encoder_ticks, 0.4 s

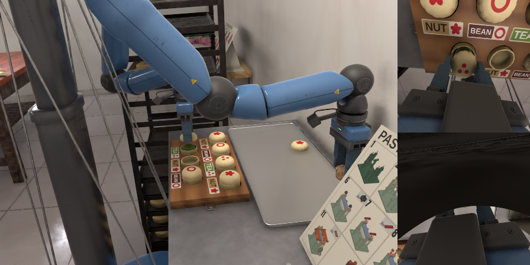R joints -2 33 66 0 -98 -3, 626 -199 90, 0 0 -100, 8 -100 0, 41. L joints -38 -24 133 0 -109 33, 237 93 86, 0 0 -100, -8 -100 0, 47. Torso joints 745. Base. Camera 242 -934 544, 3 91 -40, 100 -6 -7
2029,2419,2797,2050,928,2011,41,1613,1776,3558,2046,811,2428,47,745,0,0,2048

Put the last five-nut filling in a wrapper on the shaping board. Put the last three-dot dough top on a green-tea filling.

2029,2418,2799,2050,927,2012,39,1610,1768,3547,2048,828,2432,45,745,0,0,2048
